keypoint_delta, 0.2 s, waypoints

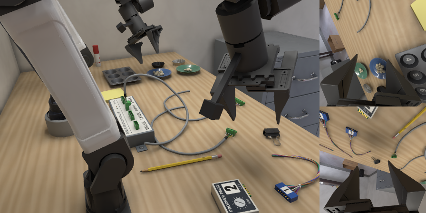R 159 225 390, 38 89 25, -81 19 55, 75. L -53 237 871, 49 83 -26, -78 55 31, 75. Camera 1103, -2 45 89, 100 5 0

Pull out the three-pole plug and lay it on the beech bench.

L498502482507500511485500473
